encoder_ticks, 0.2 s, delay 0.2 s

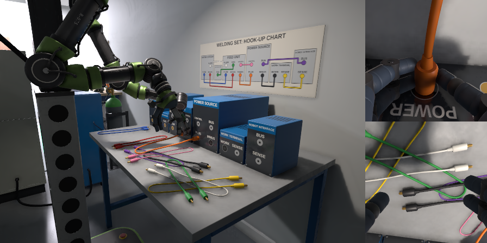R joints 3 -42 139 -37 -80 -107, 234 -290 1009, 6 2 -100, -30 95 0, 84, tips 0 -51 146, 12 50 147, -12 50 147. L joints -29 16 61 -43 -86 -49, 553 64 857, 30 0 -95, 2 100 0, 18, tips 0 17 144, 12 -18 146, -12 -17 146. Torso joints 794. Base. Camera -185 -999 1230, 55 80 -22, 82 -57 0
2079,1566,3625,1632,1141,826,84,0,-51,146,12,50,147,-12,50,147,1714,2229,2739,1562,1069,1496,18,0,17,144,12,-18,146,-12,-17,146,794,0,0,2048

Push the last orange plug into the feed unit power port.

2079,1564,3626,1632,1143,827,84,0,-51,146,12,51,147,-12,51,147,1709,2217,2757,1563,1062,1498,3,0,-4,134,12,3,137,-12,3,137,794,0,0,2048
